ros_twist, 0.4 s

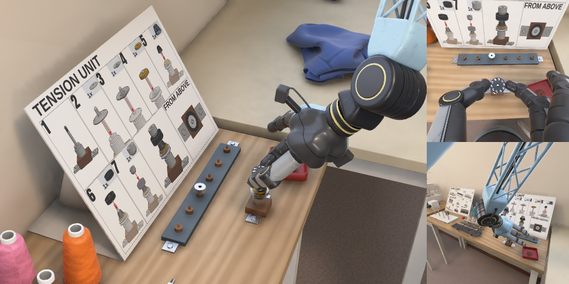R 608 -78 95, 63 -15 -76, -23 -97 0, 30, tips 0 -28 176, 30 105 170, 0 25 178, -30 105 171. Camera 532 808 778, 15 -80 -58, -98 -20 2

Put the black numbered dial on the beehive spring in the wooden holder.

twist: {linear: {x: 0.000, y: 0.000, z: -0.027}, angular: {x: 0.00, y: 0.00, z: 0.00}}
gripper: {position: 0.032}
thumb: {thumb_x: 0.000, thumb_y: -0.010, thumb_z: 0.002}
index: {index_x: 0.000, index_y: 0.000, index_z: 0.000}
middle: {middle_x: 0.000, middle_y: 0.015, middle_z: 0.004}
ring: {ring_x: 0.000, ring_y: 0.000, ring_z: 0.000}
